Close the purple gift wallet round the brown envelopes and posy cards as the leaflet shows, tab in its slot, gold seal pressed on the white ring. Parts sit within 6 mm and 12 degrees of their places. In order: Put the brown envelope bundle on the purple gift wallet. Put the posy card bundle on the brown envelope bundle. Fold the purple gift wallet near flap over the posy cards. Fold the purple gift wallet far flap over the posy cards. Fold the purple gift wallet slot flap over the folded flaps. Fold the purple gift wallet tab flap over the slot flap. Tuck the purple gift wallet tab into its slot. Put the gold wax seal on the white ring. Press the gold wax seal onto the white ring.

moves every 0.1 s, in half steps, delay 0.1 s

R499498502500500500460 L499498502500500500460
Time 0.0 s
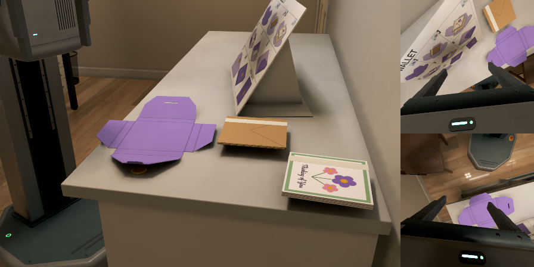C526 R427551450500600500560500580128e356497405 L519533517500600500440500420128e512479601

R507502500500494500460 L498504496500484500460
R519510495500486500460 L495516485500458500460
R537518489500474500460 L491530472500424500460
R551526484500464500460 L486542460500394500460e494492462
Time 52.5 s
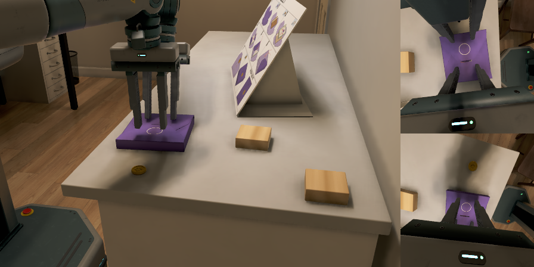C526 R472591444500600500401500513044e415522380 L475596466496595469401500513050e459484556

R495448472500504500500e481472484 L496434528
R491442448500506500511 L492412546503500499500
R487462419500506500500 L489406575504500500500
R484490396500508500500 L485412598505500499500
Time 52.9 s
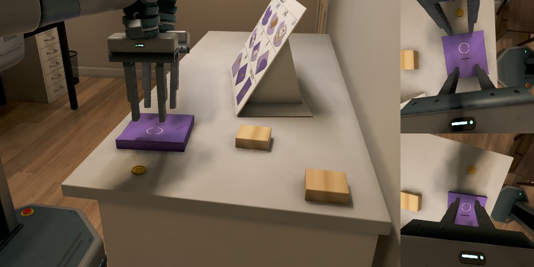C526 R471584440500600500401500514055e413518378 L474588470496595470401500513050e457479560

R483522393500508500500 L483430613
R487546402 L483454617504500500500
R490556429498506499500 L485488598504500500500
R492554454 L488514572
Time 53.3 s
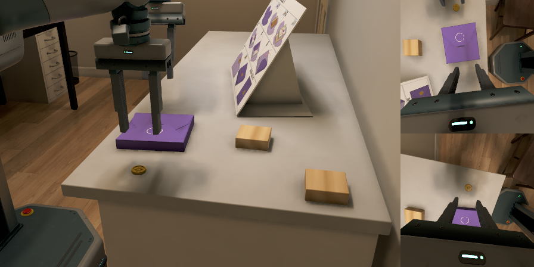C526 R469585423500600501402500518055e403520370 L472575486497596472401501513050e452468576

R497538477 L493520540
R497520489
L498504508502500501500
L497500505
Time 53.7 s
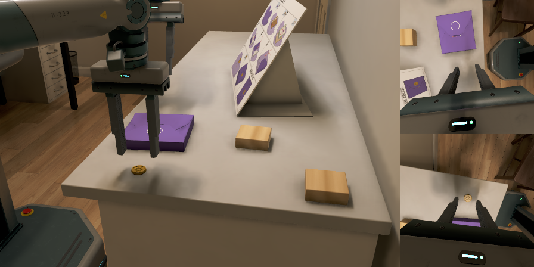C526 R468593417500600500402500520055e399524367 L471578495497596473401500513050e451467582

hold
hold
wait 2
R498516503e503504502
R496534502e503512502
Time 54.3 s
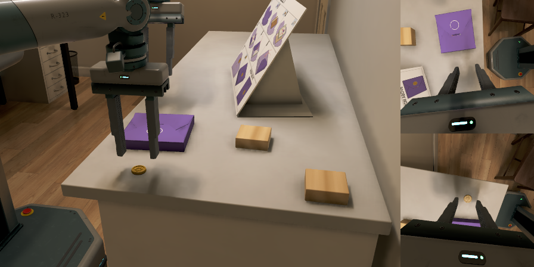C526 R468593417500600500402501520055e399524367 L471578495496596474401500513050e451468582

R496542502e505518503
R499540502500500500495e503518502
R499528502
R499518502
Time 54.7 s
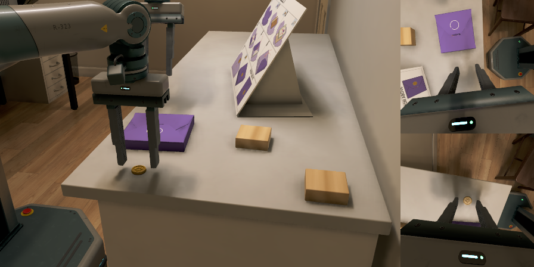C526 R468599417500600500402500520049e399526367 L471578495496597474401500513050e451468582

hold
hold
hold
R498498503500500500470
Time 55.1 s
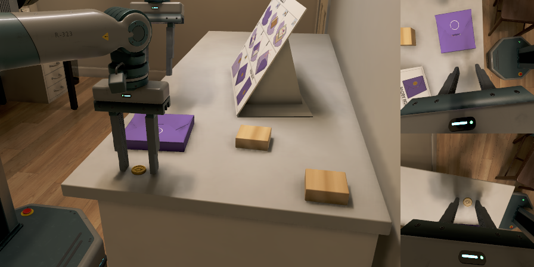C526 R468601417500600500402500520050e399527367 L471578495496596474401500513050e451468582

hold
hold
hold
hold
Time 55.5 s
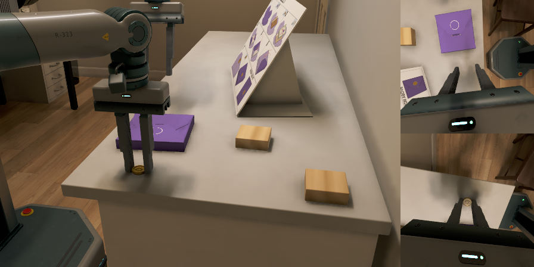C526 R468601417500600500402500520027e399527367 L471578495496596474401500513050e451468582

hold
R498484503500498500500
R499466506500494500500
R500446523500488500500
R502436545500484500500
R505440575500480500500
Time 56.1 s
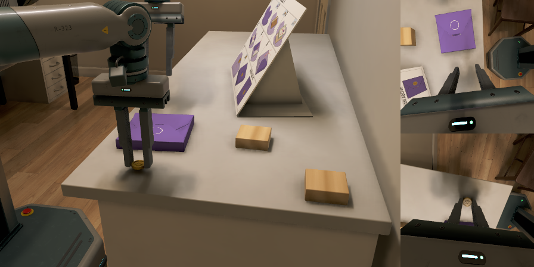C526 R468598418500600500401500517027e400526367 L471578495496597474401500513050e451468582

R507450599500478500500
R509464616500476500500e569482556
R508476622500474500500e572484563
R509482621500474500500e572486567
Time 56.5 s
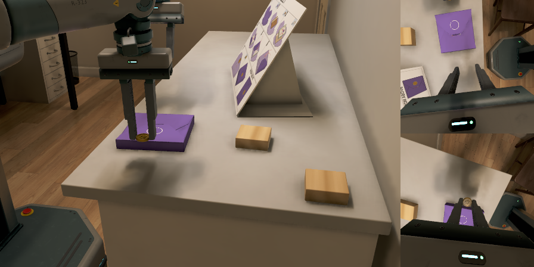C526 R469589432500600500400500505027e408522373 L471578495496597474401500513050e451468582

R507484615500476500500e566486566
R506484596500480500500e557488561
R504484576500486500500e544492548
R501488547
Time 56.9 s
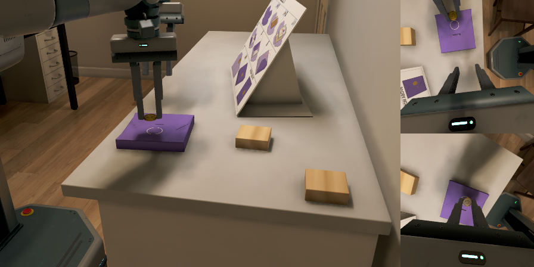C526 R471587450500600500400500492027e419519384 L471578495496597474401500513050e451468582

hold
hold
hold
R499498502500498500500
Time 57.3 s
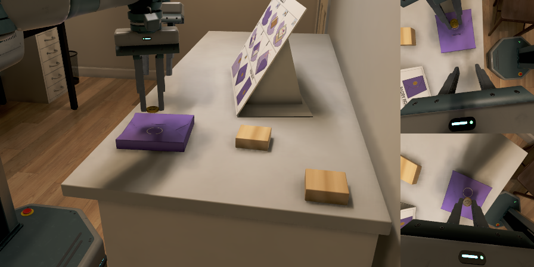C526 R472585456500600500401500488027e422518387 L471578495496596474401500513050e451468582

hold
hold
hold
R501508491
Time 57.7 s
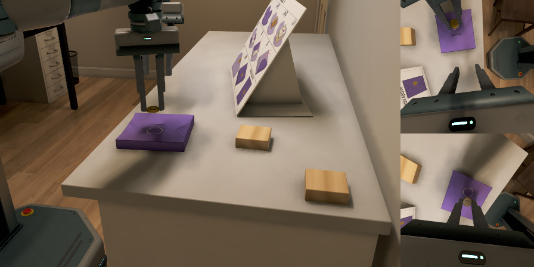C526 R472585456500600500401500488027e422518387 L471578495496596474401500513050e451468582

R502520480
R504536472
R504546472
R502542480
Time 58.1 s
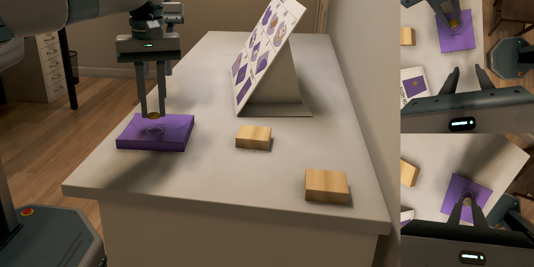C526 R473590453500600500401500488027e420521386 L471578495496596474401500513050e451468582

R500532488
R499518497
hold
hold
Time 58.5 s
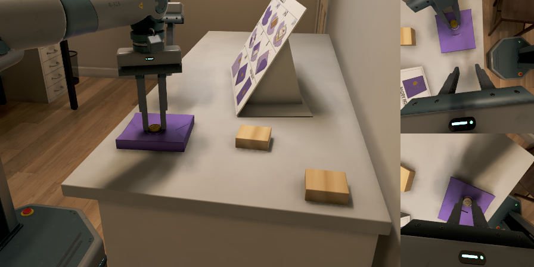C526 R473595451500600500401500488027e420524385 L471578495496596474401500513050e451468582

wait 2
R498502499
R497504498
hold
R497502501500500500518
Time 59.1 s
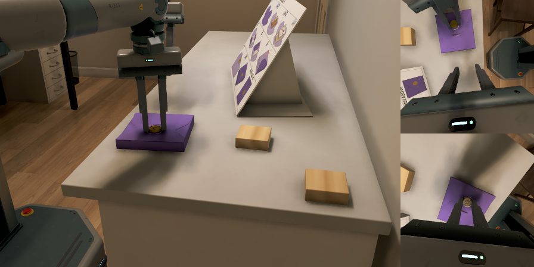C526 R473595451500600500401500488027e420524385 L471578495496596474401500513050e451468582

hold
hold
hold
R497496501
R497484501
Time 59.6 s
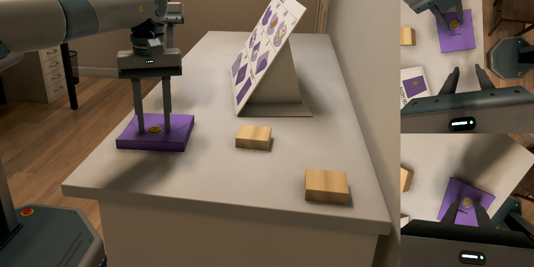C526 R473596451500600500401500488045e420524384 L471578495496596474401500513050e451468582

R497474501
R499476502
hold
hold
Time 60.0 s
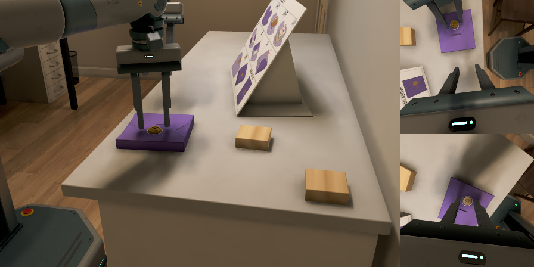C526 R473593451500600500401500488045e419523384 L471578495496596474401500513050e451468582

hold
R497496501500500500460
R497496501500500500460
R497498501500500500474
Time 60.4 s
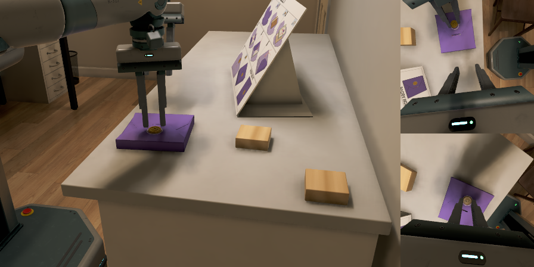C526 R473592451500600500401500488010e420523384 L471578495496596474401500513050e451468582

hold
hold
R499504502
R499510502
R499514502
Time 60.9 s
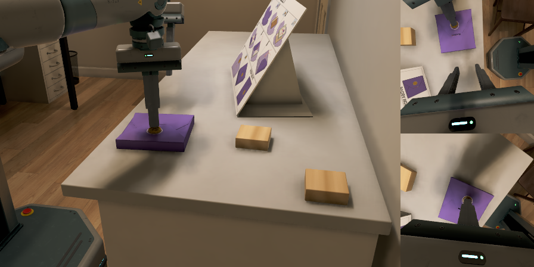C526 R473593451500600500401500488000e419523384 L471578495496596474401500513050e451468582

R499514502
R499512502
R497510501
hold
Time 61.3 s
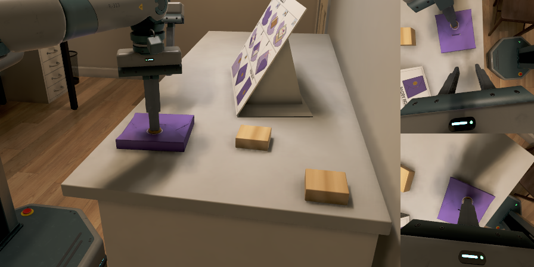C526 R473595451500600500401500488000e420524384 L471578495496596474401500513050e451468582

R497508501
hold
hold
R498498499
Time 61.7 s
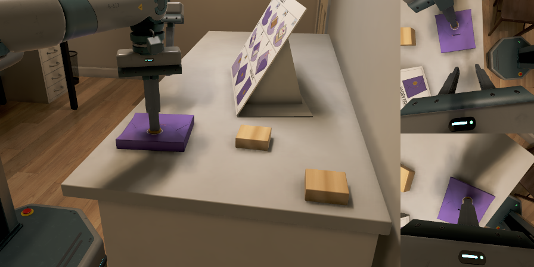C526 R473595451500600500401500488000e420524385 L471578495496596474401500513050e451468582

R497484498
R494462494
R491438488501500498540e486466487
R483420474501500498540e477456480
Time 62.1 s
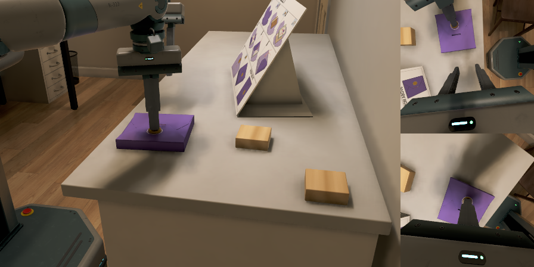C526 R473593450500600500401500488000e419524384 L471578495496596474401500513050e451468582

R477412459500500500540
R472416449500500500540
R471422446500500500530
R474434453
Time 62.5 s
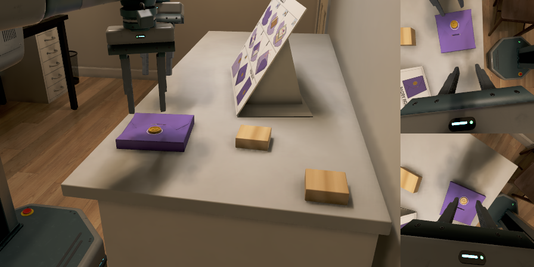C526 R470580445500600500401501488067e414516380 L471578495496596474401500513050e451468582

R479446465
R488464481
R493482492
hold
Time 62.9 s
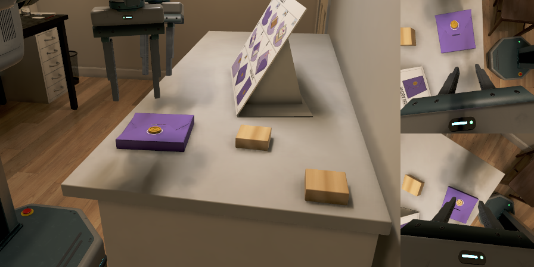C526 R466571438501600501401501488070e409513375 L471578495496596474401500513050e451468582

hold
hold
hold
hold
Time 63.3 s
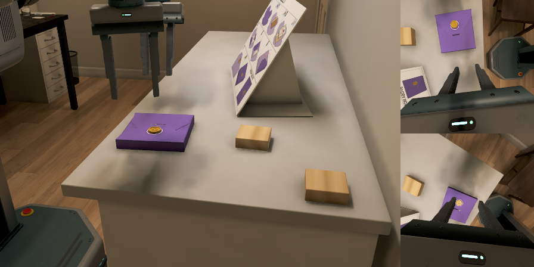C526 R466571438500600500401500488070e409512375 L471578495496596474401500513050e451468582

hold
hold
hold
hold
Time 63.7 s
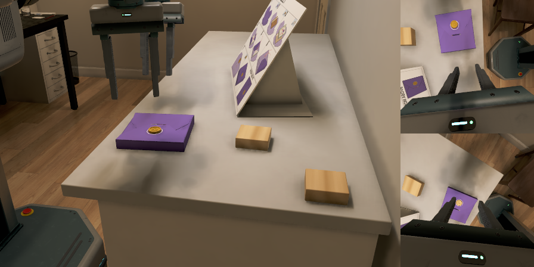C526 R466571438500600500401500488070e409512375 L471578495496596474401500513050e451468582

done
